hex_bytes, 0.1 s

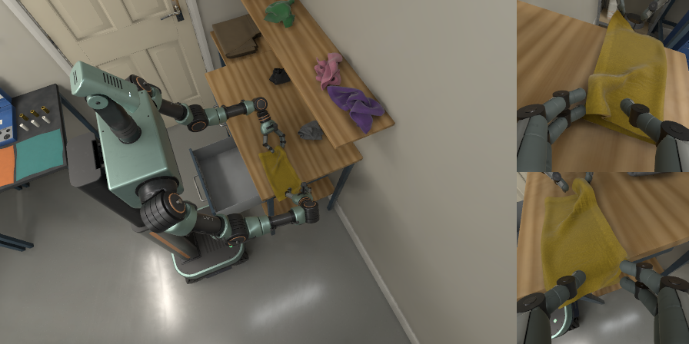R 98 1305 543, -16 69 71, 99 11 12, 42, tips 0 -30 145, 12 29 146, -12 29 146. L 13 1306 778, 35 68 -64, -81 -12 -58, 42, tips 0 30 145, 12 -29 146, -12 -29 146. Base. Camera 2148, -6 90 44, 100 6 0

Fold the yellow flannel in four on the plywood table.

7E38197BC800800800AB18008008008008008008008008007EF7EA7C0800800800AA5800800800800800800800800800800800800
